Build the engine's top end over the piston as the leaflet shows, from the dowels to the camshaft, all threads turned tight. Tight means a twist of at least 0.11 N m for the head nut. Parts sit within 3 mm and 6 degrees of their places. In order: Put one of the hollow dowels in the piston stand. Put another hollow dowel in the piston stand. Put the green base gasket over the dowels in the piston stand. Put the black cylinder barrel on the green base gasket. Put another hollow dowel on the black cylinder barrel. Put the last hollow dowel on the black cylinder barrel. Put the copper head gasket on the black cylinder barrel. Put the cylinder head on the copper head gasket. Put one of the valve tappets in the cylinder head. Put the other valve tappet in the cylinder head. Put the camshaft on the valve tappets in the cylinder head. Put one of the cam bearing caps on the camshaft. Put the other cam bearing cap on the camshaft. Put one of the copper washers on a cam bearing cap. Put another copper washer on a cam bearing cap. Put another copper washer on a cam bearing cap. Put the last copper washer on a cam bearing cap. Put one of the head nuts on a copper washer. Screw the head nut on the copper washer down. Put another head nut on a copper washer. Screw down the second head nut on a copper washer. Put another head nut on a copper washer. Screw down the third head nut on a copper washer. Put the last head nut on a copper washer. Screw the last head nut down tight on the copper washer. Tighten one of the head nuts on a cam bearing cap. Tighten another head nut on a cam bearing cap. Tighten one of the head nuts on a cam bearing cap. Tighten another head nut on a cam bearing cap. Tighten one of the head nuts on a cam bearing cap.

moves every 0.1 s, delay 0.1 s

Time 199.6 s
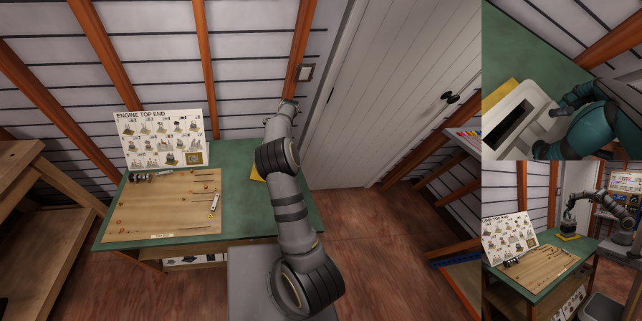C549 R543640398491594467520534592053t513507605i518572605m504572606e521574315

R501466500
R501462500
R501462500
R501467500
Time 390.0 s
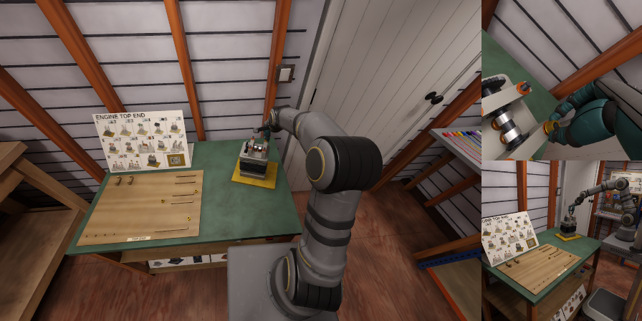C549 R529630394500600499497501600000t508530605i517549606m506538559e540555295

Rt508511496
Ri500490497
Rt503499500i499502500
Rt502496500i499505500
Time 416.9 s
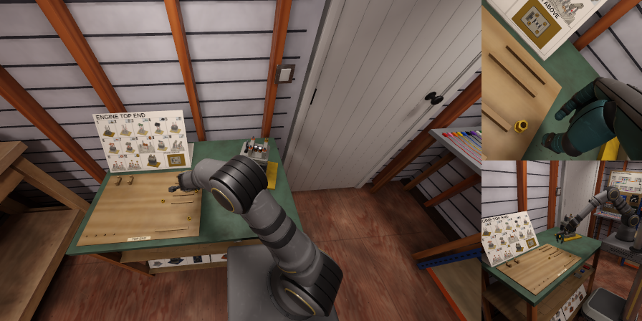C549 R453668356500600500495500600013t512522605i512557606m506537563e501567293

R501500501
hold
hold
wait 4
R497505500
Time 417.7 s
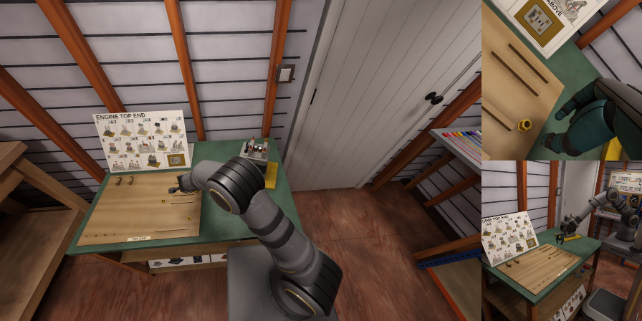C549 R453669356500600500495500600013t512522605i512557606m506537563e500568293

R492511500
R488516500
R488517499499500501500
R492516500
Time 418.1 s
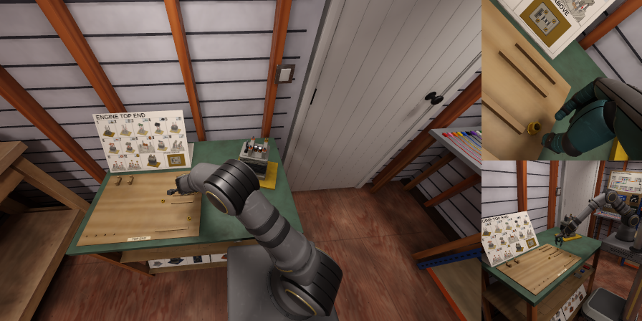C549 R450673356500600500495500600013t512522605i512557606m506537563e498571294

R497514500
R500511500500500500500
R501508500
R500505500
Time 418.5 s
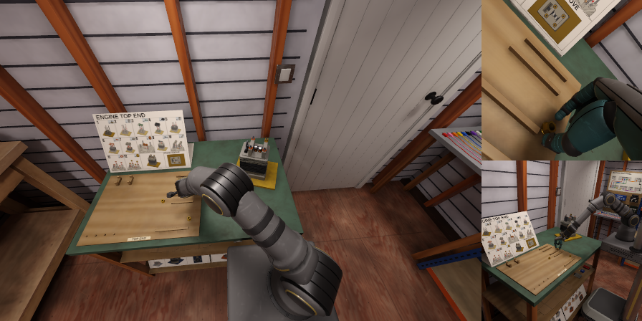C549 R449678356500600499495501600013t512522605i512557606m506537563e496575295

hold
hold
hold
R501499500t501505500i501495500
Rt501507500i501493500
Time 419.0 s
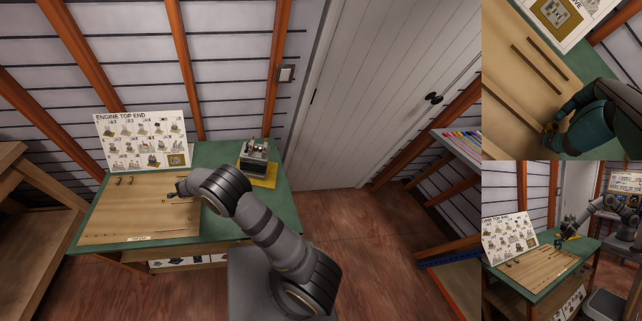C549 R449679356500600499495501600012t512522605i512557606m506537563e495576295

Ri501492500
Rt500506500i501493500
Rt500502499
Rt500505498i501494498m500500499
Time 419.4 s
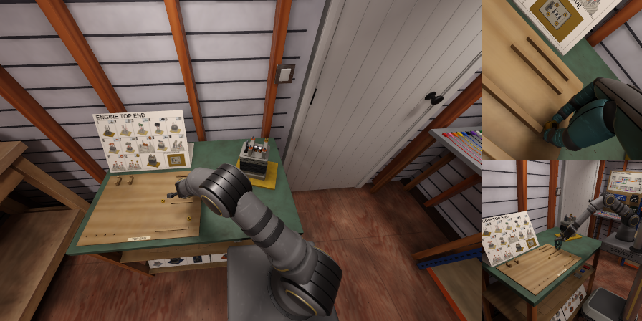C549 R449679356500600499495501600003t513528605i513550607m506537563e495576295

Rt501509497i501490496m500500497
Rt501511497i501490496
Rt501512496i501490496m500500497
Rm500500497
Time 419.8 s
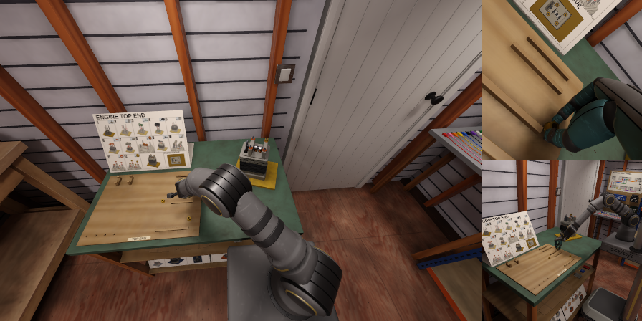C549 R449679356500600499495501600002t513528605i513549606m506537560e495576295

Rt501511497
Ri502489496m500500497
hold
hold
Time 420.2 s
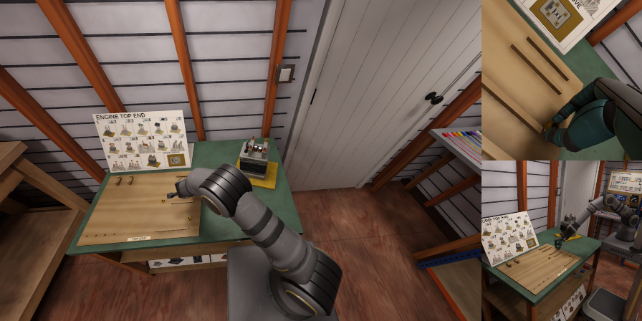C549 R449679356500600499495501600002t513528605i513549606m506537557e495576295

R501493501m500500498
R501487501
R504480501
R508475503500499500500m500500498
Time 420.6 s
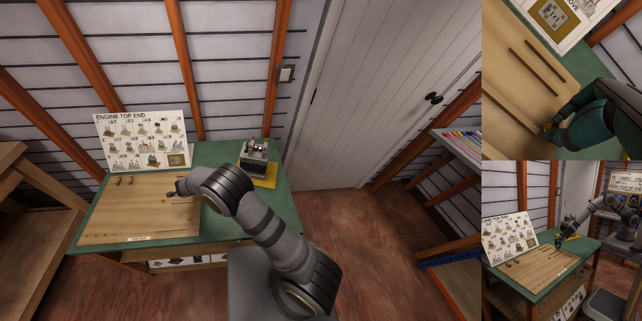C549 R449676356500600499495501600002t513528605i513549606m506537555e496575295

R520470508500498500500
R533465513500497500500
R546459517500495500500
R553454520500494500500
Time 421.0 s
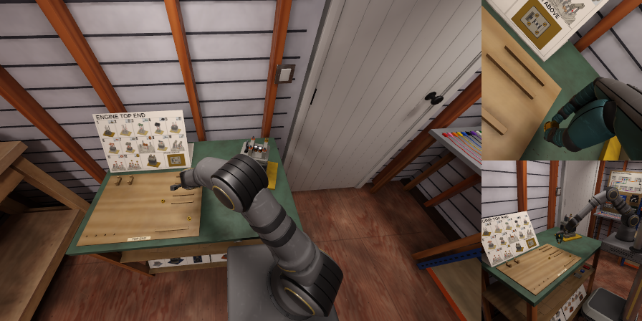C549 R456666359500600500492500600002t513528605i513549606m506537553e502567294

R557451521500494500500
R558450522500494500500
R559450522500494500500
R559450522500494500500
